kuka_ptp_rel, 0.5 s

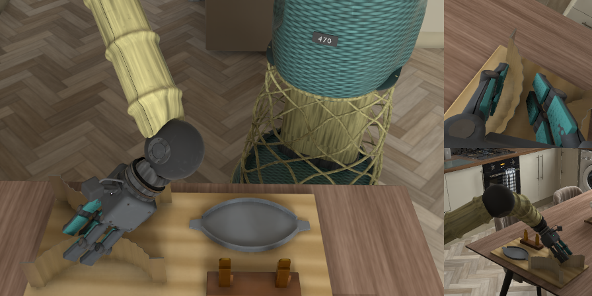R joints 123 23 41 97 77 75 123, 879 -225 72, 43 -55 -72, -79 -61 -1, 40. Torso joints 456. Camera 1210 147 710, -67 -27 -69, -39 92 2

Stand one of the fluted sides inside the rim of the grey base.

PTP_REL {A1 0.03, A2 -0.06, A3 0.02, A4 -0.01, A5 0.05, A6 0.07, A7 0.02}
GRIP(0.0)
